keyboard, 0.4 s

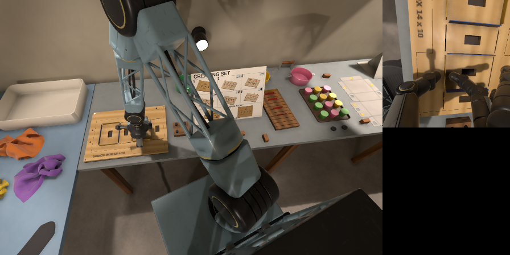R -276 870 512, -16 98 10, -12 -12 99, 17, tips 0 -24 176, 30 122 160, 0 17 178, -30 120 161. Base. Head -25 56. Camera 923, 0 83 55, 100 0 0

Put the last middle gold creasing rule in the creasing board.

> d34 r58 s2 e6 x9 thumb 0 5 0 middle 0 -2 0
